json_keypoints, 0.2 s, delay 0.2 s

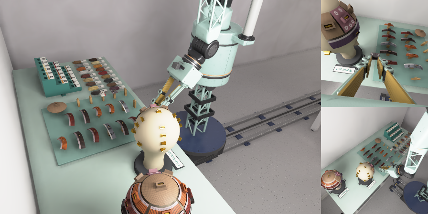R 591 344 153, 63 1 -78, 2 -100 0, 22. Camera 1040 1067 788, -44 -68 -59, -87 49 8
{"arm": {"points": [514.7, 342.4, 246.3, 590.2, 364.6, 153.4, 590.8, 323.1, 153.2]}}

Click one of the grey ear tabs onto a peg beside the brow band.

{"arm": {"points": [449.5, 400.0, 225.1, 545.9, 415.2, 154.5, 547.1, 395.2, 154.7]}}
